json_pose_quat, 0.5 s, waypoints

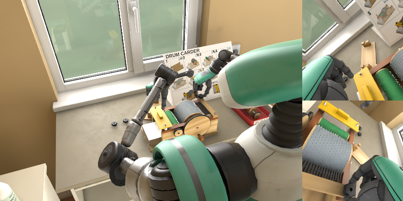R 605 -161 987, 1 -2 -100, 25 97 -1, 13, tips 13 27 124, 16 65 125, 7 45 70, -10 42 62, -22 41 55. L 543 72 1053, -1 3 -100, -100 -1 1, 35, tips 15 -12 124, 15 -81 125, 7 -43 74, -10 -41 66, -21 -39 60. Base. Camera -215 331 1655, 77 -22 -59, -31 -95 -5
{"right": {"position": [0.605, -0.161, 0.987], "rotation": [0.008, 0.128, 0.992, -0.007], "gripper": 0.013, "thumb": [0.013, 0.027, 0.124], "index": [0.016, 0.065, 0.125], "middle": [0.007, 0.045, 0.070], "ring": [-0.010, 0.042, 0.062], "little": [-0.022, 0.041, 0.055]}, "left": {"position": [0.543, 0.072, 1.053], "rotation": [0.006, -0.711, 0.703, 0.013], "gripper": 0.035, "thumb": [0.015, -0.012, 0.124], "index": [0.015, -0.081, 0.125], "middle": [0.007, -0.043, 0.074], "ring": [-0.010, -0.041, 0.066], "little": [-0.021, -0.039, 0.060]}, "base": [0.000, 0.000, 0.000]}

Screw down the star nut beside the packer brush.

{"right": {"position": [0.604, -0.161, 0.988], "rotation": [0.008, 0.128, 0.992, -0.008], "gripper": 0.017, "thumb": [0.003, 0.026, 0.124], "index": [0.026, 0.067, 0.125], "little": [-0.021, 0.041, 0.055]}, "left": {"position": [0.542, 0.072, 1.053], "thumb": [0.015, -0.013, 0.124], "index": [0.015, -0.080, 0.125]}}
